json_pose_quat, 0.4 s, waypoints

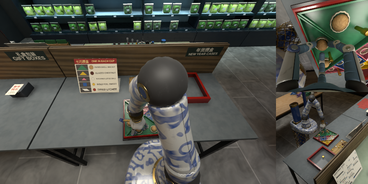R 314 128 49, 3 -7 -100, 79 -61 7, 36, tips 0 -26 146, 22 13 146, -22 13 146. Base. Camera 18 147 750, 65 -3 -76, -5 -100 0
{"arm": {"position": [0.314, 0.128, 0.049], "rotation": [0.038, 0.897, 0.440, -0.001], "gripper": 0.036, "thumb": [0.000, -0.026, 0.146], "index": [0.022, 0.013, 0.146], "middle": [-0.022, 0.013, 0.146]}, "base": [0.000, 0.000, 0.000]}

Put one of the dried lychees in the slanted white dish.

{"arm": {"position": [0.358, 0.124, 0.094], "rotation": [0.037, 0.906, 0.422, 0.018], "gripper": 0.037, "index": [0.023, 0.013, 0.146]}}
